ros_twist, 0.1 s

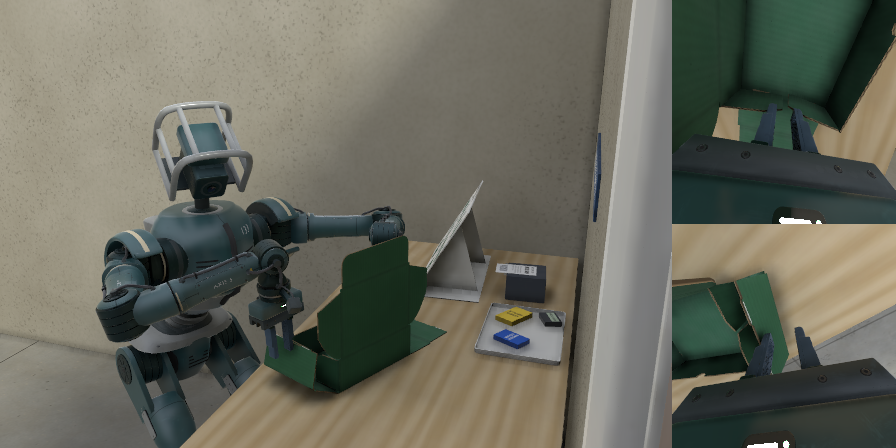R 444 -109 113, 1 9 -100, -1 -100 -9, 31. L 446 222 78, 2 -2 -100, -100 -1 -2, 21. Base. Camera 1428 -951 768, -67 69 -28, 72 70 -1

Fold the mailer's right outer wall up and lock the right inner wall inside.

right_twist: {linear: {x: 0.003, y: 0.132, z: 0.037}, angular: {x: -0.25, y: 0.03, z: 0.01}}
right_gripper: {position: 0.066}
left_twist: {linear: {x: 0.000, y: 0.000, z: 0.000}, angular: {x: 0.00, y: 0.00, z: 0.00}}
left_gripper: {position: 0.024}
cmd_vel: {linear: {x: 0.000, y: 0.000}, angular: {z: 0.00}}
